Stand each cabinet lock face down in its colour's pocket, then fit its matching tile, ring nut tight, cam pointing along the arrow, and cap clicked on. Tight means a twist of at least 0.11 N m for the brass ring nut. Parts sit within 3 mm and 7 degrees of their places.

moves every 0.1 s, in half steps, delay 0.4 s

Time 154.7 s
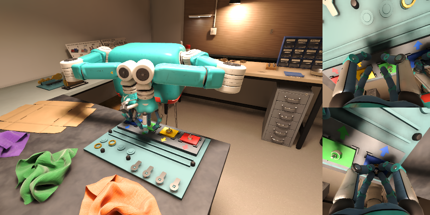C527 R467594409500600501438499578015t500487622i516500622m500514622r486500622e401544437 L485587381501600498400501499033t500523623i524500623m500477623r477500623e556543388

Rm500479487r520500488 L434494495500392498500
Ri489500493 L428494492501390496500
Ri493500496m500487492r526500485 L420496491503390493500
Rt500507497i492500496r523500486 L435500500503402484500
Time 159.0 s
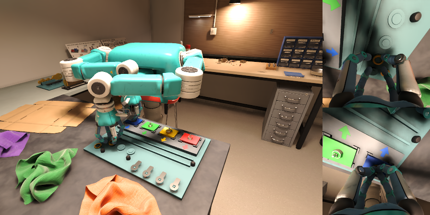C527 R467594409500600500433500575002t500494622i509500623m500509620r487500622e400544437 L453595374500600498556498417033t500523623i524500623m500477623r477500623e523546389

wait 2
R501502506t500510493i482500488m500488492r517500490
R503502507502500500500t500500498i494500495m500499498r506500496
Rt500488501i509500500m500511503r494500501
R503504507t500485502i514500501m500515504r489500502
Rt500484503i516500502m500516504r487500503
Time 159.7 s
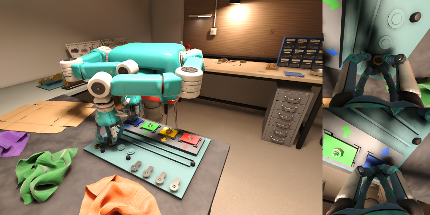C527 R467594409500600500432500573001t500494622i509500622m500508620r487500622e400544437 L453595374500600498556498418033t500523623i524500623m500477623r477500623e523546389

R502502502t500500502i505500502m500500502r501500502
R500504502t500505500i504500501m500497500r504500500
R500502502i501500501m500494500
R500500502t500501499i501500500m500499499r506500499
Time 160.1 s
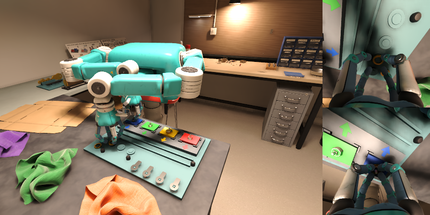C527 R467594410500600501432499573020t500483622i515500621m500516622r482500622e401544437 L453595374500600498556498418033t500523623i524500623m500477623r477500623e523546389

Rt500506497i495500498m500494497r506500497
Rt500509496i490500496m500489495r509500496
Ri491500497m500490496r508500496
hold
Ri494500498r506500497
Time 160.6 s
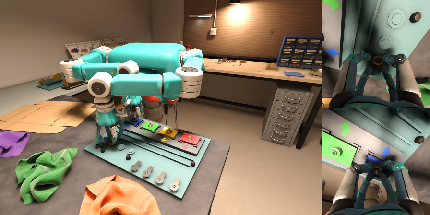C527 R467595410500600501432500573024t500482624i521500623m500519624r483500624e401545437 L453595374500600498556498418033t500523623i524500623m500477623r477500623e523546389

Rt500505498i493500497m500491496r508500497
Ri492500496m500490495r509500495
R500500502t500507497i490500496m500489495r510500495
R500498502i489500495m500487494r511500494
R500498502500506500500t500508496i488500494m500486493r513500493
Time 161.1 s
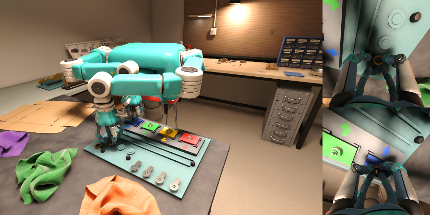C527 R467594410500600501432500573015t500487622i517500622m500515622r486500622e401545437 L453595374500600498556498418033t500523623i524500623m500477623r477500623e523546389

R500498502500512500500t500509495i486500493m500485492r514500492
R500498502500510500500t500510494i485500492m500484491r515500491
Rt500511494i484500492m500482490r516500491
Rt500512494i483500491r517500490
Rt500513493i482500490m500480488r519500489
Rt500513492i481500489m500479487r520500488
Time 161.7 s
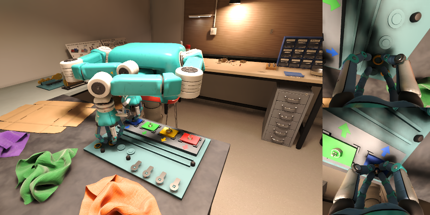C527 R467594410500600501435500576015t500487622i517500622m500515622r486500622e400545437 L453595374500600498556498417033t500523623i524500623m500477623r477500623e523546389

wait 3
R500498502500496502500
R500498502500476500500
R500498502500460500500
R500498502500470500500
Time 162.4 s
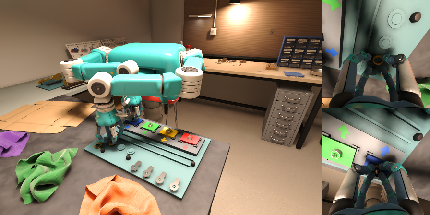C527 R467594410500600501436500577015t500487622i517500622m500515622r486500622e400545437 L453595374500600498556498418033t500523623i524500623m500477623r477500623e523546389

hold
hold
hold
hold
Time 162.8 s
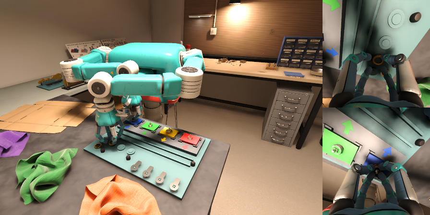C527 R467594410500600501425500566015t500487622i517500622m500515622r486500622e401545437 L453595374500600498556498418033t500523623i524500623m500477623r477500623e523546389

R500502502t500518489i474500484m500473482r526500483
R500506502t500519488i473500482m500472480r527500481
R500510502m500471480
R500512502
R500514502
L500498500
R500514500502510500500
R500514500502528500500
R500514502502552502500
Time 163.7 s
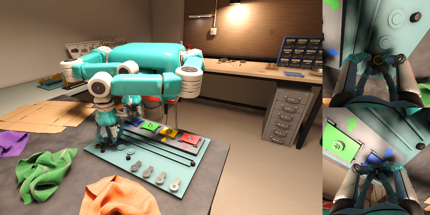C527 R467594410500600500422500562015t500487622i517500622m500515622r486500622e400545437 L453595374500600498556498418033t500523623i524500623m500477623r477500623e523546389

R500514502500574502500
R500514502500588500500
R500514502502592500500
R500514502502592502500
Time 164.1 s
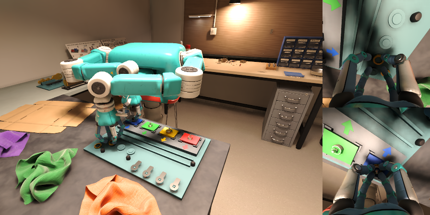C527 R467594410500600501432500573015t500487622i517500622m500515622r486500622e401545437 L453595374500600498556498418033t500523623i524500623m500477623r477500623e523546389

R499512504502592502500
R499514504500594500500
R499514504502594500500
R499514504502592500500
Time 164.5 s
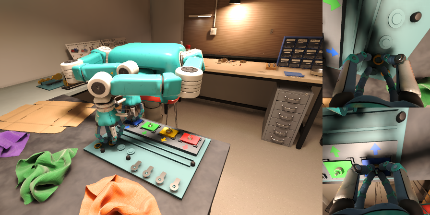C527 R468594409500600501489499599015t500487622i517500622m500515622r486500622e401546437 L453595374500600498556498417033t500523623i524500623m500477623r477500623e523546389

R499514504502592502500
R499512506502592502500
R499514506502592500500
R499514506502590500500
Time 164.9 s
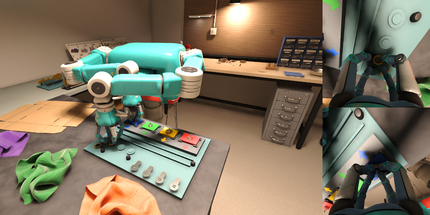C527 R468594409500600500555500583015t500487622i517500622m500515622r486500622e401547437 L453595374500600498556498417033t500523623i524500623m500477623r477500623e523546389

R501512506502588500500
R501514506502582500500
R501514506502572500500
R501514506502564500500
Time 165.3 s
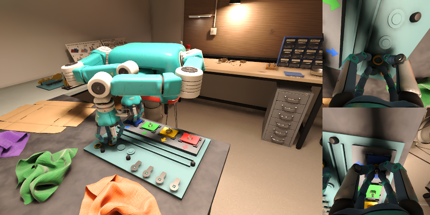C527 R467594409500600500596500530015t500487622i517500622m500515622r486500622e401549437 L453595374500600498556498418033t500523623i524500623m500477623r477500623e523546389

R503512505502558500500
R503512505502554500500
R503514505502552500500
R503514505502550500500
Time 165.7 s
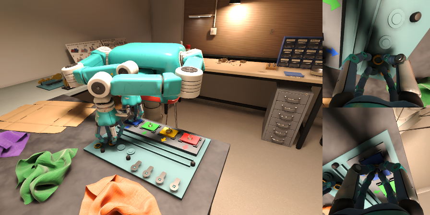C527 R467594409500600500596500473015t500487622i517500622m500515622r486500622e401550437 L453595374500600498556498418033t500523623i524500623m500477623r477500623e523546389

R503514505502550500500
R503512505502552500500
R503514505500552500500
R503514505500552500500
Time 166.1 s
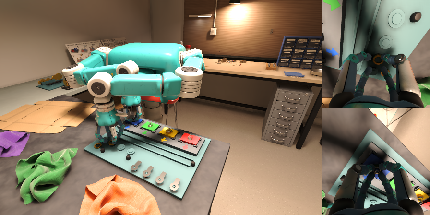C527 R467595409500600500578500437015t500487622i517500622m500515622r486500622e401551437 L453595374500600498556498418033t500523623i524500623m500477623r477500623e523546389

R503514505502552500500
R504512503502552500500
R504512503502554500500
R501514504500546500500
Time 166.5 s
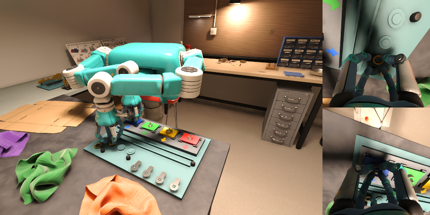C527 R467595409500600500549500413015t500487622i517500622m500515622r486500622e402553437 L453595374500600498556498418033t500523623i524500623m500477623r477500623e523546389

R501514504500532500500
R502514502500524500500
R500498500500500500500
hold
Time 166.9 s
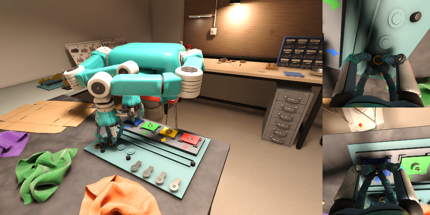C527 R467594409499600501514501401014t500487622i516500622m500515622r486500622e402554437 L453595374500600498556498418033t500523623i524500623m500477623r477500623e523546389

hold
hold
hold
L501500496500498500500
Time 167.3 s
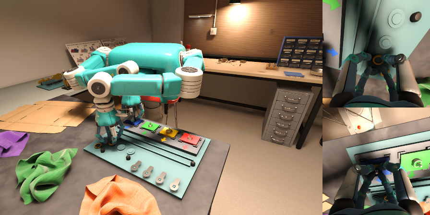C527 R467594409499600501507501400014t500487622i516500622m500515622r486500622e402554437 L453595374500600498556498417033t500523623i524500623m500477623r477500623e523546389

L502502490
L502504492498498500500
L502506498
L502508502
L500510502
